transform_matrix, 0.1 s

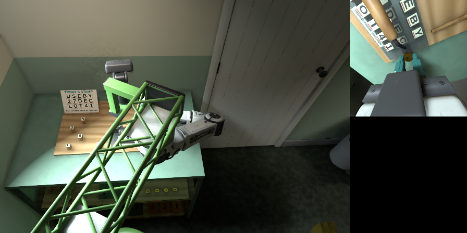R 620 187 87, 1 0 -100, 97 25 1, 23. Base. Camera -98 -224 1266, 57 21 -79, 41 -91 6
matrix: -0.249 0.969 0.005 0.620 0.969 0.249 0.004 0.187 0.002 0.006 -1.000 0.087; gripper: 0.023
base: 0.000 0.000 0.000

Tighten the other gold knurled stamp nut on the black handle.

matrix: 0.270 0.963 0.003 0.616 0.963 -0.270 0.004 0.187 0.004 0.002 -1.000 0.087; gripper: 0.015
